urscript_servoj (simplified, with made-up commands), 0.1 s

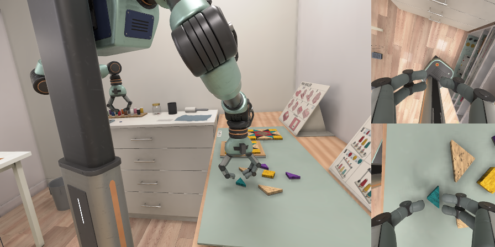R joints -43 36 107 29 -61 61, 175 -390 31, 0 0 -100, 64 -76 0, 29, tips 0 -23 130, 12 23 130, -12 22 130. L joints -24 39 134 36 -101 152, 287 315 211, 1 0 -100, 58 -81 1, 22, tips 0 20 130, 12 -19 131, -12 -19 130. Torso joints 919. Base. Camera -446 -623 390, 80 56 -24, 56 -83 -8
right: servoj([-0.7583, 0.6334, 1.8719, 0.5109, -1.0713, 1.0730])
right: rq_move(197)
right: set_thumb([0.000, -0.023, 0.130])
right: set_index([0.012, 0.023, 0.130])
right: set_middle([-0.012, 0.022, 0.130])
left: servoj([-0.4220, 0.6775, 2.3303, 0.6225, -1.7568, 2.6445])
left: rq_move(211)
left: set_thumb([0.000, 0.020, 0.130])
left: set_index([0.012, -0.019, 0.131])
left: set_middle([-0.012, -0.019, 0.130])
set_torso([0.919])
set_base([0.000, 0.000, 0.0000])

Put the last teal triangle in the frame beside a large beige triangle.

right: servoj([-0.7473, 0.6185, 1.8543, 0.5060, -1.0692, 1.0664])
right: set_middle([-0.012, 0.023, 0.130])
left: set_index([0.012, -0.018, 0.131])
left: set_middle([-0.012, -0.018, 0.130])
set_base([0.000, 0.000, 0.0001])
